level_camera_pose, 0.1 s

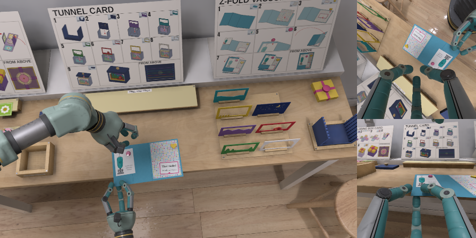R -207 1075 208, -20 0 98, 85 50 17, 21, tips 0 -19 147, 16 9 146, -16 9 146. L -154 900 321, 40 91 6, -32 20 -93, 18, tips 0 17 146, 15 -8 146, -15 -8 146. Base. Camera 1081, 0 92 39, 100 0 0
R448769302480500598585550517021t500500500i500500500m500500500 L462725330540591506468520407018t500500500i500500500m500500500 B500500500

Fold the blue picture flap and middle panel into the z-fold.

R448769303480500598585550517022t500501499 L462725330540591506468520407019
